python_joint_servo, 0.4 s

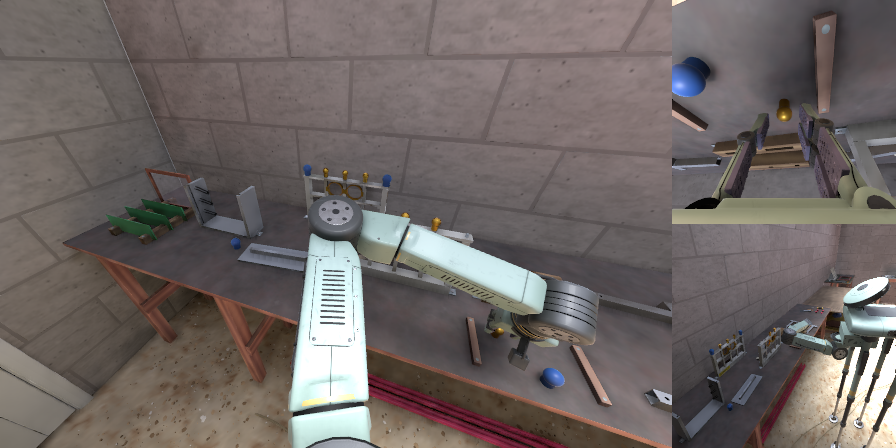R joints -11 105 91 126 108 79 91, 569 -368 54, 42 -24 -87, 50 87 0, 38. Torso joints 571. Base. Head 4 35. Camera 244 6 559, 82 6 -57, 7 -100 0
arm.servo_j([-0.194, 1.828, 1.589, 2.191, 1.886, 1.372, 1.586])
arm.gripper.move(0.038)
torso.move(0.571)
base.move(0.000, 0.000, 0.000)
head.move(0.072, 0.602)

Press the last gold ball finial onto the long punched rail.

arm.servo_j([-0.176, 1.798, 1.647, 2.161, 1.941, 1.343, 1.587])
arm.gripper.move(0.029)
